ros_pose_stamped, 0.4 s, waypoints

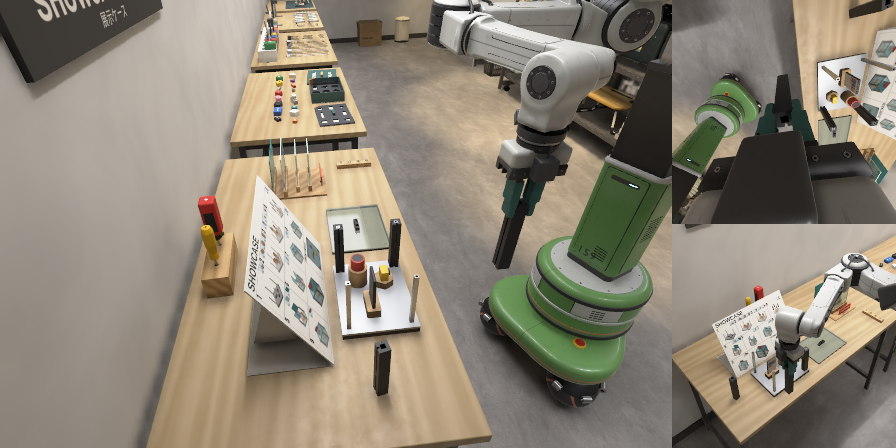R 764 196 369, 0 -1 -100, 94 -35 0, 24. Base. Camera 1289 566 768, -33 -73 -60, -90 44 -4
pose: {position: {x: 0.7644, y: 0.1957, z: 0.3691}, orientation: {x: 0.821, y: 0.571, z: -0.002, w: 0.003}}
gripper: {position: 0.0236}
base: {forward: 0.0000, left: 0.0000, turn_left: 0.000}

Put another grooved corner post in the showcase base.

pose: {position: {x: 0.7645, y: 0.1956, z: 0.3693}, orientation: {x: 0.820, y: 0.572, z: -0.004, w: 0.000}}
gripper: {position: 0.0003}
base: {forward: 0.0073, left: -0.0059, turn_left: 0.000}
